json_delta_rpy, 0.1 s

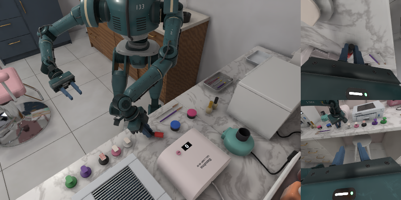R 470 -222 114, 53 77 -35, 82 -57 0, 40. L 593 145 17, 4 51 -86, -100 8 0, 15. Camera 1078 203 714, -71 -7 -71, -9 100 -1

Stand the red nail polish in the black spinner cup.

{"left": {"position": {"x": 0.0, "y": 0.7, "z": 4.5}, "grip": 0.09}}
